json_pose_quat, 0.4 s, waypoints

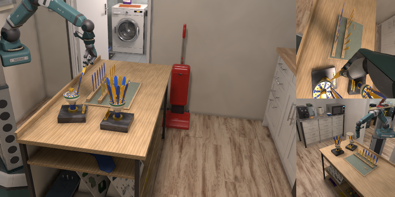R 334 -489 282, -57 -13 -81, 80 10 -59, 0, tips 15 39 125, 17 51 126, 6 45 63. Base. Camera -400 -1989 882, 57 69 -45, 78 -62 3
{"arm": {"position": [0.334, -0.489, 0.282], "rotation": [0.184, -0.624, -0.718, 0.248], "gripper": 0.000, "thumb": [0.015, 0.039, 0.125], "index": [0.017, 0.051, 0.126], "middle": [0.006, 0.045, 0.063]}, "base": [0.000, 0.000, 0.000]}

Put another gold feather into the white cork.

{"arm": {"position": [0.318, -0.500, 0.271], "rotation": [0.194, -0.593, -0.741, 0.249], "thumb": [0.016, 0.048, 0.121], "index": [0.017, 0.047, 0.124]}}
